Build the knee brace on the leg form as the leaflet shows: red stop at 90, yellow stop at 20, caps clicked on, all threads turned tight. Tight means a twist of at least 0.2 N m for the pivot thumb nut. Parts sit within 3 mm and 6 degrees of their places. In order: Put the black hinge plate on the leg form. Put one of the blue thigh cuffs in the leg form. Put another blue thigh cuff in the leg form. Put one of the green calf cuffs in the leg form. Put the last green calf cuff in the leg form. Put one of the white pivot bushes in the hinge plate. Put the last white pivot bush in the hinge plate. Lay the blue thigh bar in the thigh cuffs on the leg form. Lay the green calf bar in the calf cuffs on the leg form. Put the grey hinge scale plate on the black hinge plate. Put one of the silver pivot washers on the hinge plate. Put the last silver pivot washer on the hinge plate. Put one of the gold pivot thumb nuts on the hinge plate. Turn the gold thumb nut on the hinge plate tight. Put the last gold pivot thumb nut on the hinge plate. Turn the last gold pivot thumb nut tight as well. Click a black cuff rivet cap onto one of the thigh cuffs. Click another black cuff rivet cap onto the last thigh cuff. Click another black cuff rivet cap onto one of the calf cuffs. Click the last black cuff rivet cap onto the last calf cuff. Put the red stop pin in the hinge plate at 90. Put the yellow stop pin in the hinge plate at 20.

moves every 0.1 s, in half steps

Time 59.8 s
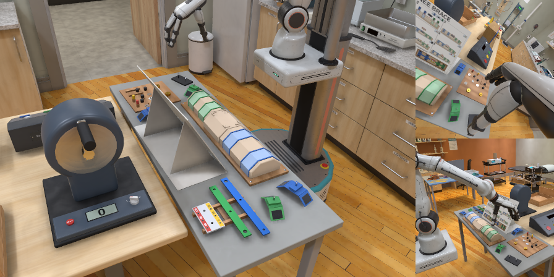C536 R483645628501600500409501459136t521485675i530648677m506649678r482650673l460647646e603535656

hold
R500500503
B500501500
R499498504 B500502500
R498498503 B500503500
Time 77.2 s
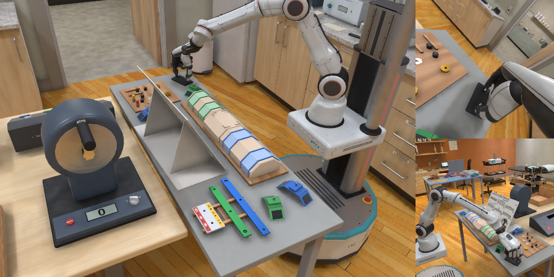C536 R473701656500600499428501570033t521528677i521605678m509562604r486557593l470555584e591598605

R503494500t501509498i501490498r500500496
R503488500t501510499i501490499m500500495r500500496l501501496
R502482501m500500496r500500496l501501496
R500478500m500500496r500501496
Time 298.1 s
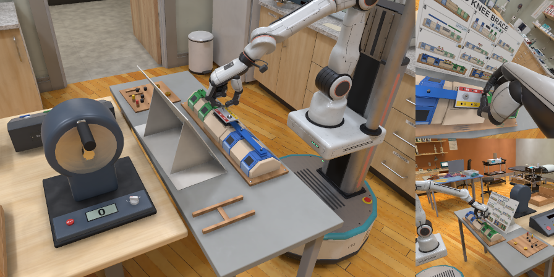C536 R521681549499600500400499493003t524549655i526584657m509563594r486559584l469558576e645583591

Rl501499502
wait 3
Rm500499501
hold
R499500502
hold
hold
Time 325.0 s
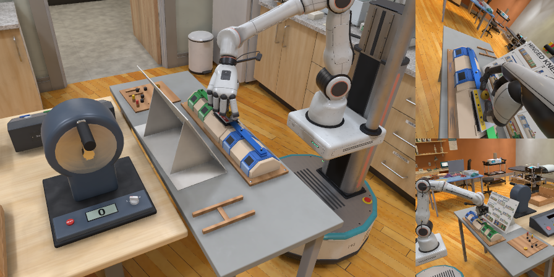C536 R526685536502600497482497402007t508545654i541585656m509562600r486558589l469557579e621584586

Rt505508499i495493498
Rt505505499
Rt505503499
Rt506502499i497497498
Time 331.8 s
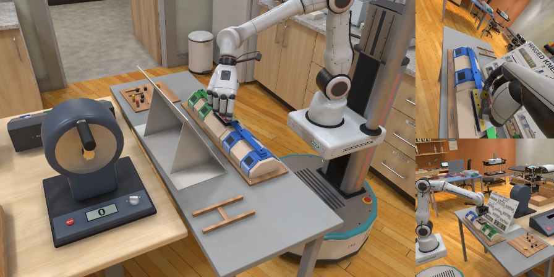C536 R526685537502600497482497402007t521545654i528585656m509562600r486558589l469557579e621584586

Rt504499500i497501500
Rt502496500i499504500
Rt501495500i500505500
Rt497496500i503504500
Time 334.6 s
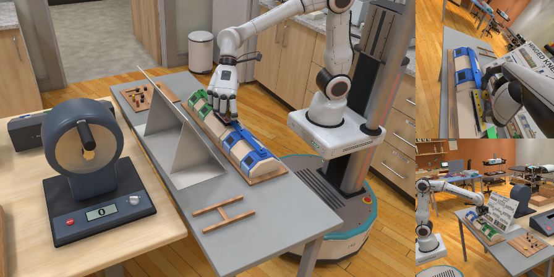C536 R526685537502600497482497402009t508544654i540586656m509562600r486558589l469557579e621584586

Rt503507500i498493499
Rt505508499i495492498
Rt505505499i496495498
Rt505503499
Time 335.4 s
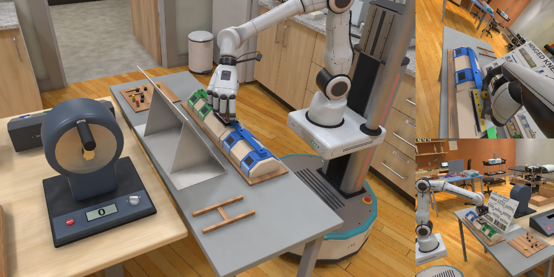C536 R526685536502600497482497402004t515547654i533583656m509562600r486558589l469557579e621584586

Rt509503498i495497498
Rt508504498i495497498
Rt507505498
Rt503498500i497501500
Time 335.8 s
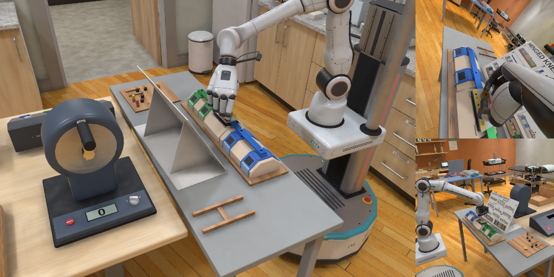C536 R526685537502600497482497402008t523545654i526586656m509562600r486558589l469557579e621584586

Rt501496500i499504500
Rt500495500i500505500
Rt497497500i504503500
Rt491500500i509500500
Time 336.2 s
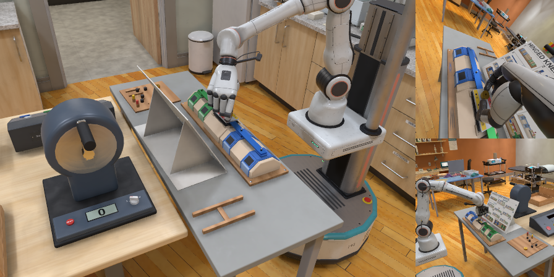C536 R526685537502600497482497402015t523540654i526590656m509562600r486558589l469557579e621584586

Rt486504500i513496500
Rt487506500i511494500
Rt494506500i506494500
Rt501507499i500494499
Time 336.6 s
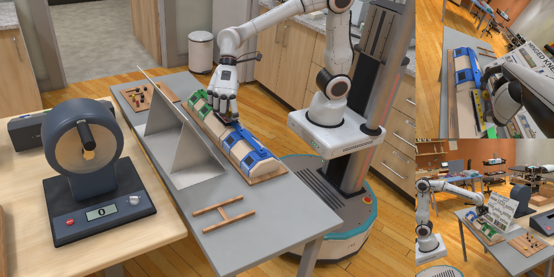C536 R526685537502600497482497402008t508545654i540585657m509562600r486558589l469557579e621584586

Rt505508499i496493498
Rt506506499i495494498
hold
Rt505502499i497497498
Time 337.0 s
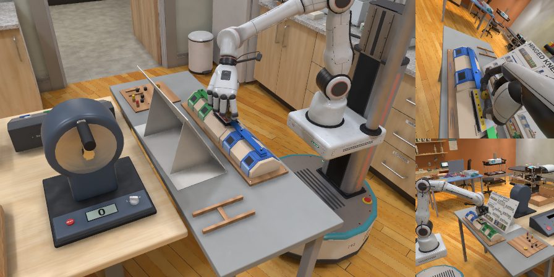C536 R526685537502600497482497402000t511550654i538581656m509562600r486558589l469557579e621584586

Rt506502499i496498498
Rt508501499i495498498
Rt509501498i494498498
Rt509502498i494497498
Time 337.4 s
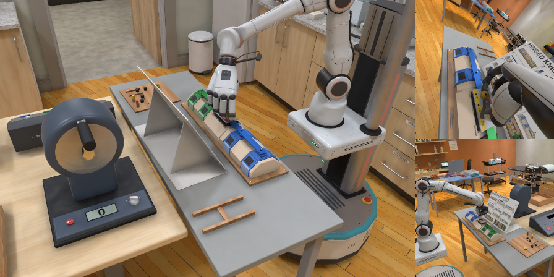C536 R526685536502600497482497402005t516547654i533584656m509562600r486558589l469557579e621584586

Rt508503498i494497498
Rt507504498
Rt504499500i497501500
Rt502497500i498503500
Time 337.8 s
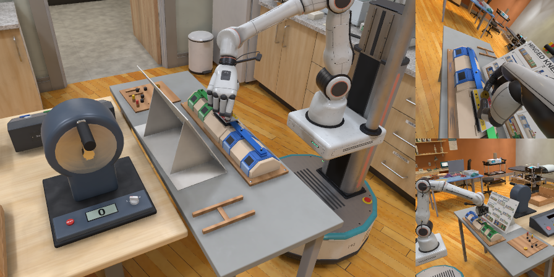C536 R526685536502600497482497402008t523544654i526585656m509562600r486558589l469557579e621584586

Rt501495500i499505500
Rt499496500i502504500
Rt493499500i507501500
Rt487503500i512497500
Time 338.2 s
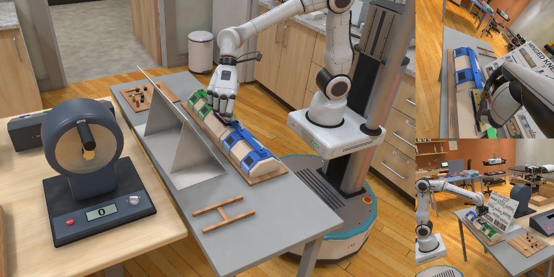C536 R526685537502600497482497402015t521540654i528591657m509562600r486558589l469557579e621584586

Rt486506500i513495500
Rt491506500i508494500
Rt498506500i501494499
Rt504507499i497493498
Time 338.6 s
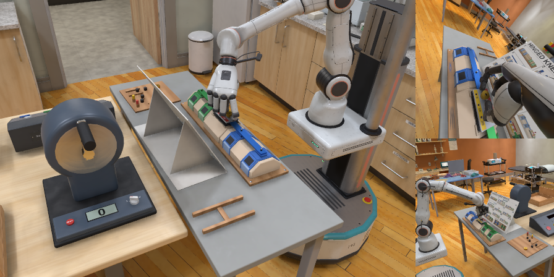C536 R526685537502600497482497402005t508547654i540583656m509562600r486558589l469557579e621584586

Rt505508499i495493498
Rt505504499
Rt505503499i497497499
Rt506502498i496498498
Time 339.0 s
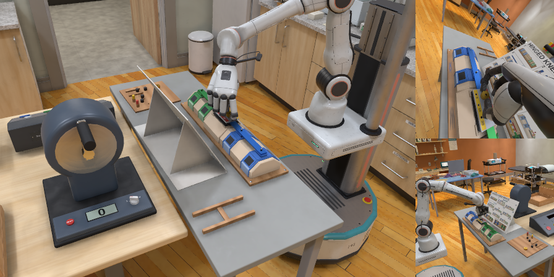C536 R526685536502600497482497402001t511550654i537581656m509562600r486558589l469557579e621584586

Rt507502499i495498498
Rt508502498i494498498
Rt509502498i495498498
Rt509503498i495497498
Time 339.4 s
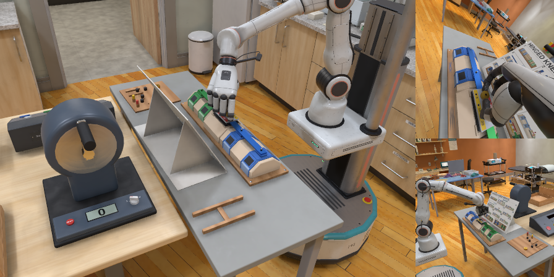C536 R526685536502600497482497402006t517546654i531584657m509562600r486558589l469557579e621584586

Rt508504498i496496498
Rt507505498i497496498
Rt503498500i498502500
Rt501495500i499505500
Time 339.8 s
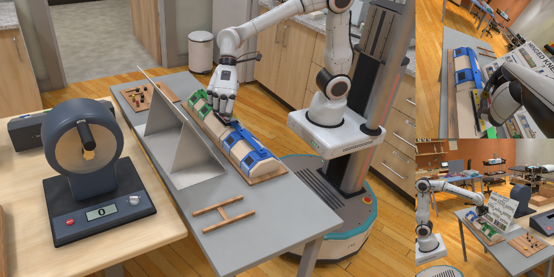C536 R526685536502600497482497402009t524544654i525586656m509562600r486558589l469557579e620584586

Ri500505500
Rt495497500i504503500
Rt489501500i510499500
Rt486504500i513495500
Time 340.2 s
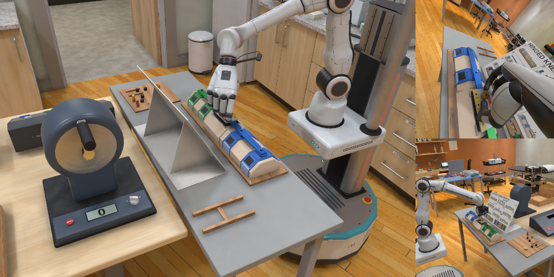C536 R526685537502600497482497402015t518540655i531590657m509562600r486558589l469557579e621584586

Rt488506500i511494500
Rt495506499i504494499
Rt502507499i499493499
Rt506508499i496493498
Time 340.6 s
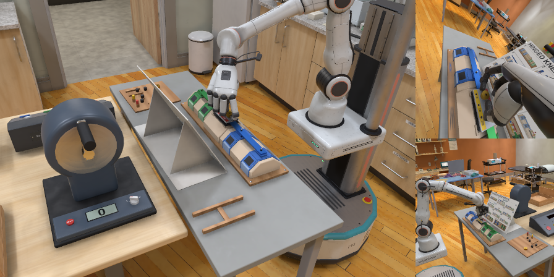C536 R526685537502600497482497402003t508548654i540582656m509562600r486558589l469557579e621584586

Rt506506499i496495498
Rt505503499
Rt505502499i496497498
Rt506501499i495498498
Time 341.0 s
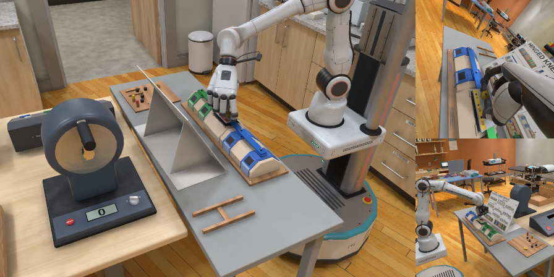C536 R526685536502600497482497402001t512549654i537581656m509562600r486558589l469557579e621584586

Rt508501499i495498498
Rt508502498i494498498
Rt509503498i494497498
Rt509504498i495497498
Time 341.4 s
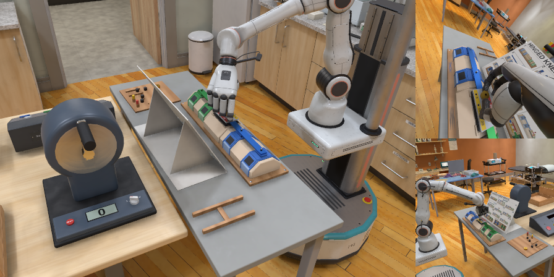C536 R526685536502600497482498402007t518546654i529585656m509562600r486558589l469557579e621584586

Ri496496498
Rt504499500i498501500
Rt502496500i499504500
Rt501495500i500505500
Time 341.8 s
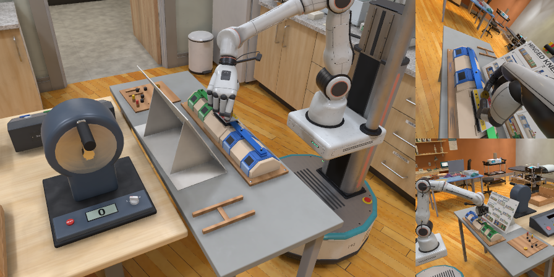C536 R526685537502600497482497402010t524543654i525587656m509562600r486558589l469557579e621584586

Rt497496500i502504500
Rt491499500i508500500
Rt487503500i513496500
Rt487506500i513494500
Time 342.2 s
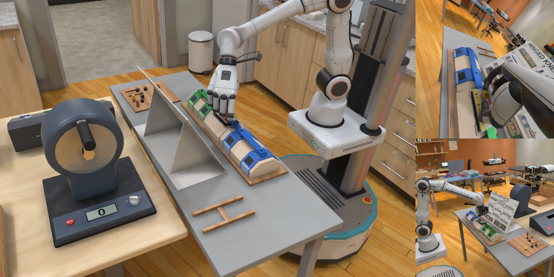C536 R526685537502600497482497402014t515541654i534589656m509562600r486558589l469557579e621584586

Rt493507500i507494500
Rt499507499i500494499
Rt504508499i496493498
Rt505507499i495493498
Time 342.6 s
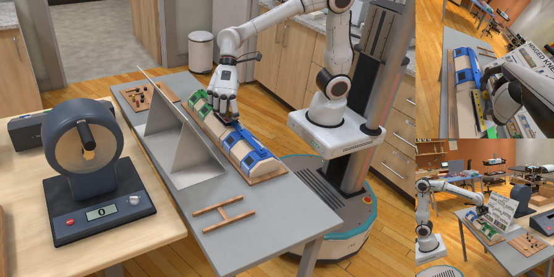C536 R526685537502600497482497402001t510550654i539581656m509562600r486558589l469557579e621584586

Rt505504500i497496499
Rt505502499i496497498
Rt506502499i496498498
Rt507501499i495498498
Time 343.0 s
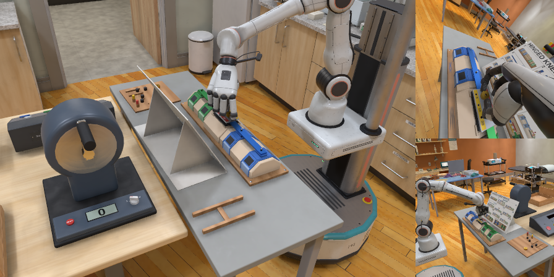C536 R526685536502600497482497402002t512549654i536582656m509562600r486558589l469557579e621584586

Rt508502498i494498498
Rt509502498i494498498
R502500501t509503498i494497498
Rt508504498i496496498
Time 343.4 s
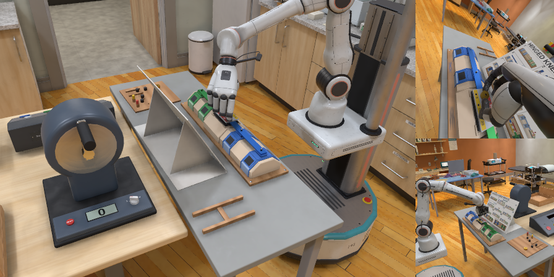C536 R526685536502600497482497402007t520545654i528585656m509562600r486558589l469557579e621584586

Rt507505498
Rt503497500i499503500
Rt501495500i499505500
Rt499495500i501505500
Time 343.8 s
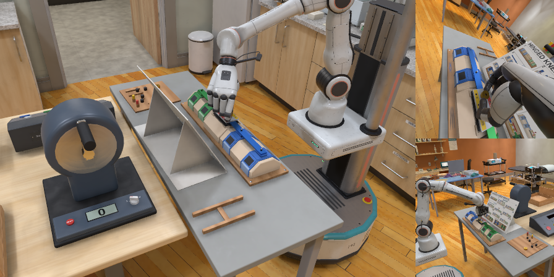C536 R526685536502600497482497402010t524543654i526587656m509562600r486558589l469557579e621584586

Rt494498500i506502500
Rt488502500i511498500
Rt486505500i513495500
Rt490506500i509494500
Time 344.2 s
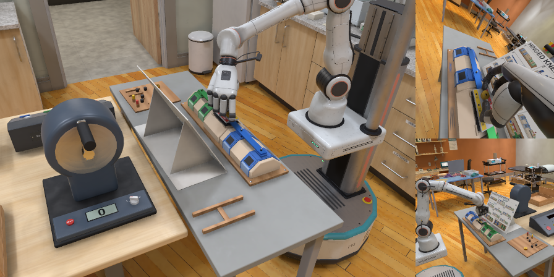C536 R526685537502600497482497402012t512542654i537588657m509562600r486558589l469557579e621584586

Rt497506499i503494499
Rt502507499i497493498
Rt505508499i495493498
Rt505505500
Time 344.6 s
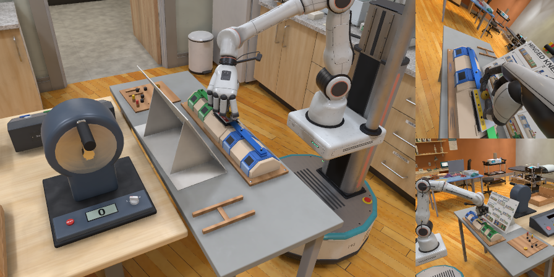C536 R526685537502600497482497402001t510549654i539581655m509562600r486558589l469557579e621584586

Rt505503500i497497499
Rt506502499i497498499
Rt507501498i495498498
Rt508501498i494498498
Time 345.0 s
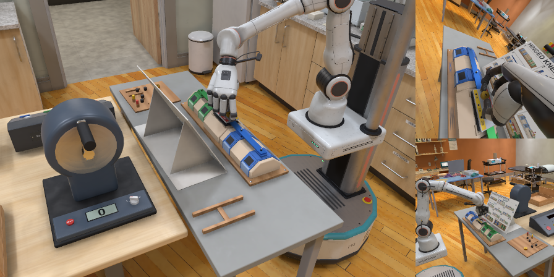C536 R526685537502600497482497402002t513549654i536582656m509562600r486558589l469557579e621584586

Rt509502498i494498498
Rt509503498i495497498
Rt508504498i495497498
Rt507505498
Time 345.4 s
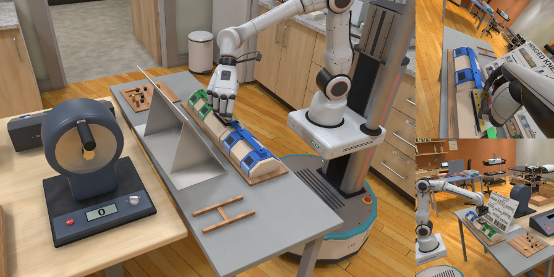C536 R526685536502600497482497402008t521545654i527585656m509562600r486558589l469557579e621584586

Rt503499500i498502500
Rt501496500i499504500
Rt500495500i500505500
Rt497496500i504503500
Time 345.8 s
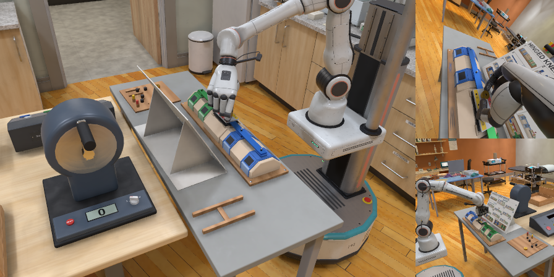C536 R526685537502600497482497402013t524541654i525589656m509562600r486558589l469557579e621584586

Rt491500500i509500500
Rt486504500i512496500
Rt487506500i511494500
Rt494506500i506494500
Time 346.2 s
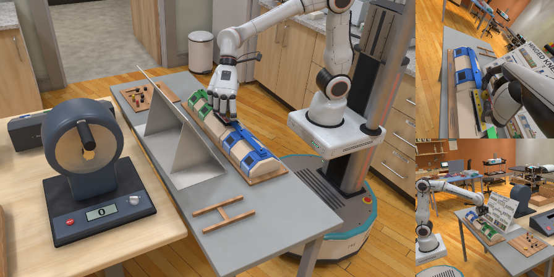C536 R526685537502600497482497402011t512542654i537588656m509562600r486558589l469557579e621584586

Rt501507500i500494499
Rt505508499i496493498
Rt506506499i496494498
Ri497496499
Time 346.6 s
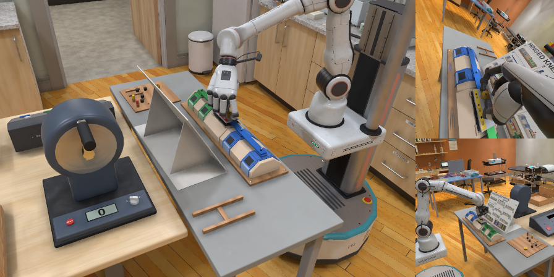C536 R526685537502600497482497402000t511550654i538581656m509562600r486558589l469557579e621584586

Rt505502499i497497499
Rt506502498i495498498
Rt507501498i494498498
Rt508502498i494498498
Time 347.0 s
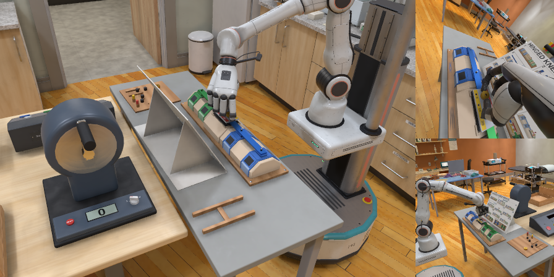C536 R526685536502600497482497402004t514547654i534583656m509562600r486558589l469557579e621584586

Rt509503498i495498498
Rt509504498i495497498
Rt508504498i496496498
Rt504499500i497501500
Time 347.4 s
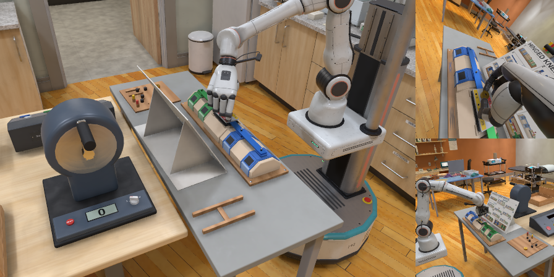C536 R526685537502600497482497402008t522545654i527585656m509562600r486558589l469557579e620584586

Rt502497500i498503500
Rt501495500i500505500
Rt499496500i502504500
Rt493498500i507501500
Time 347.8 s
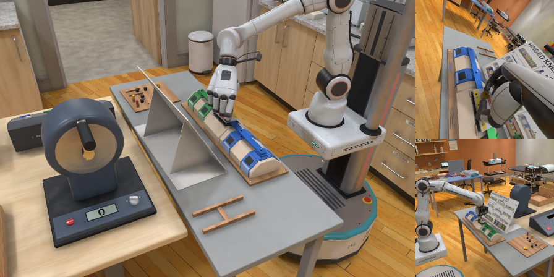C536 R526685537502600497482497402015t524540654i526590656m509562600r486558589l469557579e621584586

Rt487503500i511497500
Rt486506500i513495500
Rt491506500i508494500
Rt498506499i502494499
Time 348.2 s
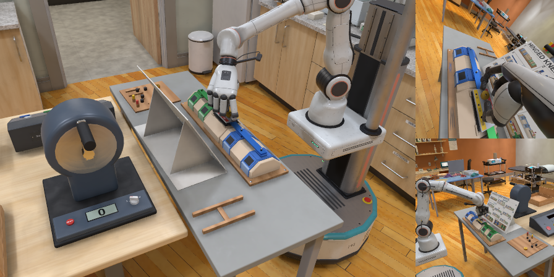C536 R526685537502600497482497402008t508545654i541585657m509562600r486558589l469557579e621584586

Rt504507499i497493498
Rt505508499i495493498
Rt505504500
Rt505503499i497497499
